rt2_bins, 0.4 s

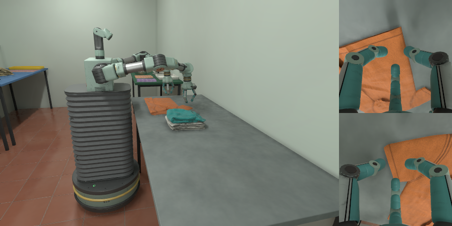R 656 -130 67, 9 0 -100, -98 20 -9, 39, tips 0 -28 147, 24 13 146, -24 14 147. L 568 158 65, 9 0 -100, 96 26 9, 33, tips 0 25 147, 21 -12 147, -21 -12 147. Base. Camera 156 -1557 473, 23 92 -32, 97 -23 2

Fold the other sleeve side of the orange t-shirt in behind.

0 127 126 121 130 133 85 186 128 128 128 128 128 128 128 128 128 131 130 121 126 132 167 195 128 128 128 128 128 128 128 128 128 128 128 128
